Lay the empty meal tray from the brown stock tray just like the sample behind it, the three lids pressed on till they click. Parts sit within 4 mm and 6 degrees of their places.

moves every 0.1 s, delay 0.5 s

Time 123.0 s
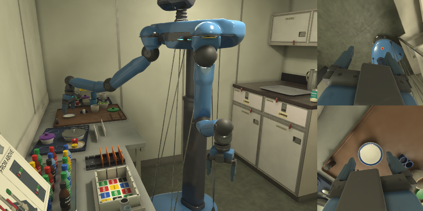C516 R330630687483598504525500597094e416576662 L566649489500600500412500548094e557613565

R499518500
R500512500
R500505500
R501502500
hold
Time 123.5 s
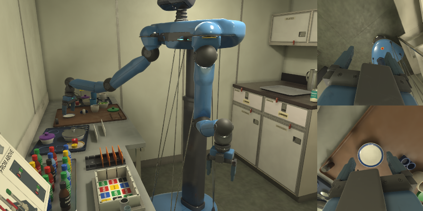C516 R329634687483598504525500597094e416576662 L566649489500600500412500548094e557613565

R500500500500500500490
hold
hold
hold
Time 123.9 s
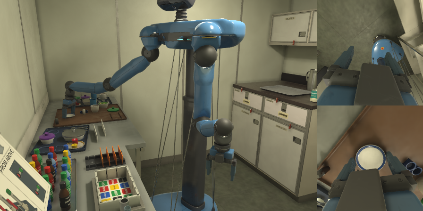C516 R329640687483598504525500597094e416575662 L566649489500600500412500548094e557613565

hold
hold
R501500500500500500496
hold
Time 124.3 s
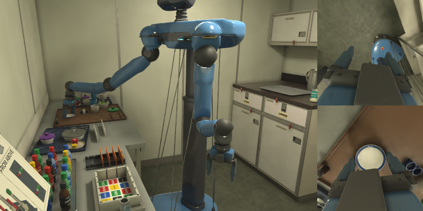C516 R329640687483598504525500597094e416575662 L566649489500600500412500548094e557613565

hold
hold
R501492497
R503485492500497500500
R509487476500490500500
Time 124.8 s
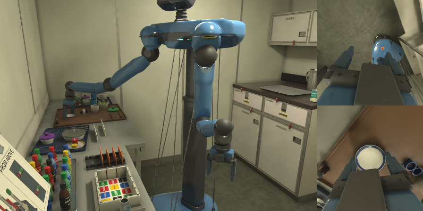C516 R329640687483598504525500597086e416576662 L566649489500600500412500548094e557613565

R517493459500484500500
R519496448500480500500
R517497443500478500500
R514498440500477499500
R510499439500477499500
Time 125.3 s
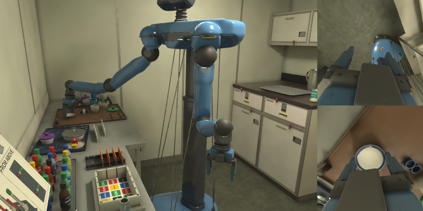C516 R330637685483598504523500597086e417577661 L566649489500600500412500548094e557613565

R504499439499477500500
R500498440499477500500
R496498442500478500500
R493498445500479500500
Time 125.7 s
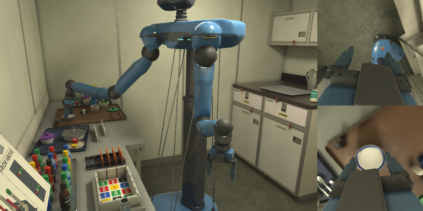C516 R337634664482598499495500600086e425589652 L566649489500600500412500548094e557613565

R491498452500482500500
R490498461499486500500
R492498470499489500500
R493498477500491500500
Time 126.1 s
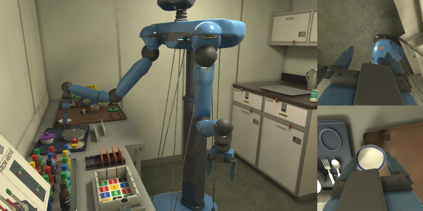C516 R339634641484598494465500594086e427591642 L566649489500600500412500548094e557613565

R495499484500494500500
R497499489500496501500
R499499494
R499499498500499500500
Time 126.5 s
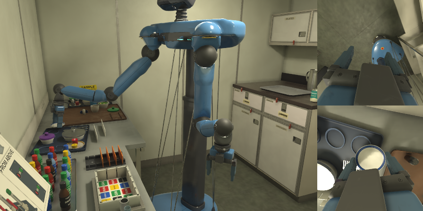C516 R335634616487599489437500578086e422585633 L566649489500600500412500548094e557613565

hold
hold
R500499500
hold
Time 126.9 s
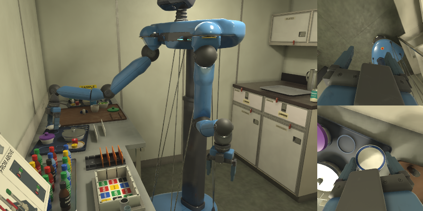C516 R333633608488599488429500571086e418581630 L566649489500600500412500548094e557613565

R500500500
R500506500
R500513500
R501514500
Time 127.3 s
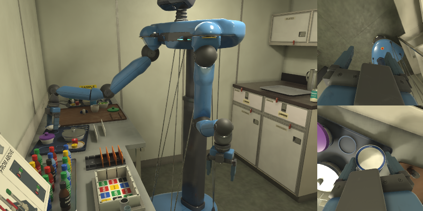C516 R332633608488599488429500570086e418581629 L566649489500600500412500548094e557613565

R501511500
R500507500
R500503500499500500510
R500500500499500500506
R500500501500500500500
